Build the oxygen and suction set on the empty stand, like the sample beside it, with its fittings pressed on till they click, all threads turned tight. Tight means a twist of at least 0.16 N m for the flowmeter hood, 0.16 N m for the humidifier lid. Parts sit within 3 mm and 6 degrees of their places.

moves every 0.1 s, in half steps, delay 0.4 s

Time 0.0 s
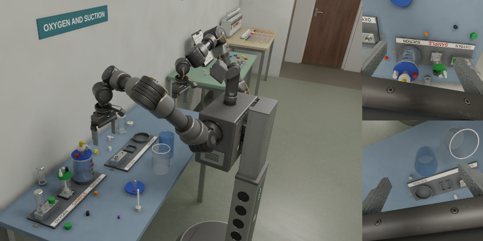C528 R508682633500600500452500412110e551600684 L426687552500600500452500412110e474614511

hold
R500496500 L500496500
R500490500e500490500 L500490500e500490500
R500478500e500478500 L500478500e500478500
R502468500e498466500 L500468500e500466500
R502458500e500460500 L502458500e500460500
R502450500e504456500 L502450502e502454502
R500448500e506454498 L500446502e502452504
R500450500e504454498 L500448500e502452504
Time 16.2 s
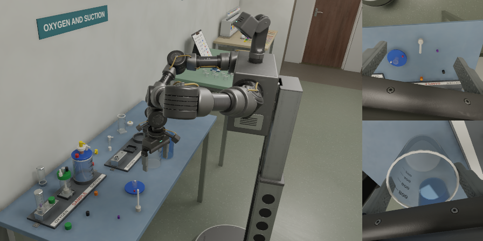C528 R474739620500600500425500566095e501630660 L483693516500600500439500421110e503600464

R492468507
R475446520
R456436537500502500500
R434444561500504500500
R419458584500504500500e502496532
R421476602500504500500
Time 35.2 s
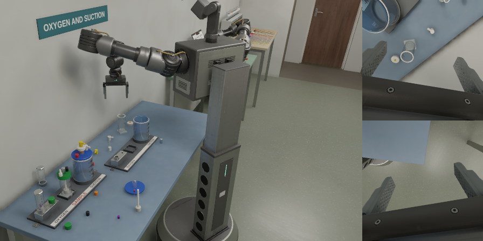C528 R556699787500600500500500600098e612608803 L416693673500600500403500476110e398599623

B500500577
B500500575
B500500568
R502500502 B500500559
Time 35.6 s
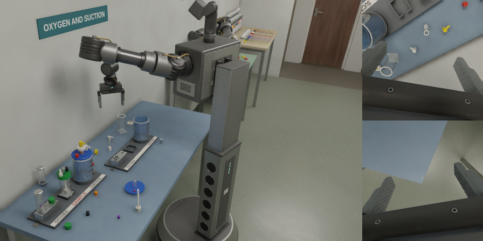C528 R528699785500600500479500598098e581607812 L416693644500600500410500457110e408599593

B499500548
L502498502 B499500535
B500500522
R502500504 L500498504
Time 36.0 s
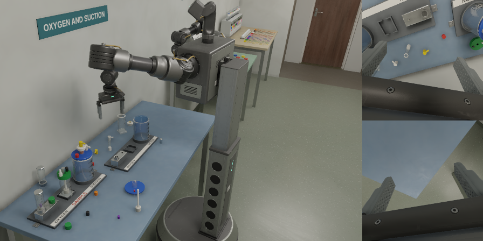C528 R502699777500600500459500591098e547607815 L421693616500600500421500439110e425600564

R502502504 L498500506
hold
hold
hold
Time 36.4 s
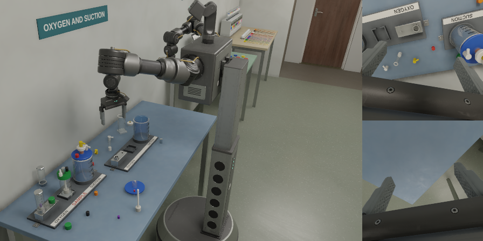C528 R492698772500600500451500587098e530607813 L426693604500600501427500432110e436599550

hold
L500500498
hold
hold
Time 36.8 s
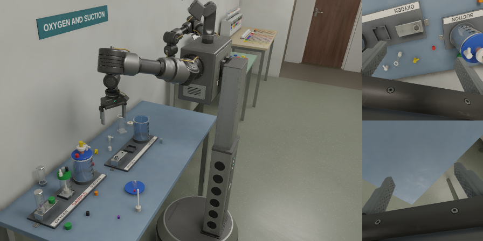C528 R492699773500600500451500587098e530608813 L425693606500600500427500432110e436599551

hold
L505510492500504500500
L513522481500508500491
L526544466500516500500
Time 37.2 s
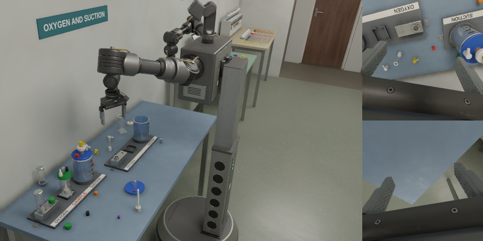C528 R492699772500600500451500587098e530608813 L425693605500600500427500432110e436599551

L537564451500522500472e521562450
L544580439500528500500e530576444
L550588433500532500466e542584437
L553590430500534500500e552582436
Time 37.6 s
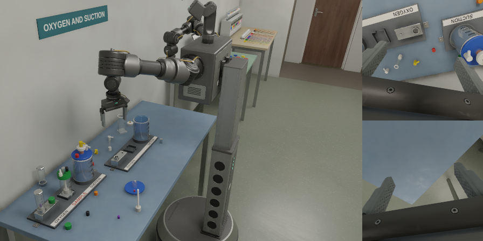C528 R492699773500600500451500587098e530608813 L427696603500600500424500435110e437601549

Re500498500 L553592428500534500479e566578433
L553592428500534500500e570564437
L553592428500534500497e571552449
L551592430500534502500
